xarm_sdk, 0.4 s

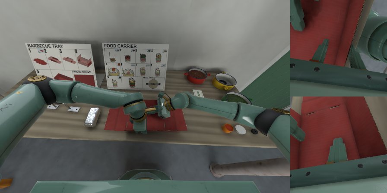R 459 -26 17, 2 78 -63, 100 -2 1, 0. L 359 2 49, -1 -18 -98, -100 1 0, 47. Base. Head 0 52. Camera 172 0 530, 62 0 -78, 0 -100 0
right.set_servo_cartesian([458.9, -25.7, 16.8, 179.1, -51.2, 89.5])
right.set_gripper_position(0)
left.set_servo_cartesian([359.2, 2.0, 48.6, 179.8, -10.5, -90.5])
left.set_gripper_position(361)
base.move(0.0, 0.0, 0.0)
head.move(0.0, 51.5)

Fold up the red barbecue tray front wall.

right.set_servo_cartesian([457.3, -26.6, 7.5, 180.0, -49.8, 88.8])
left.set_servo_cartesian([354.2, 6.0, 36.9, 179.9, -25.2, -90.4])
left.set_gripper_position(123)
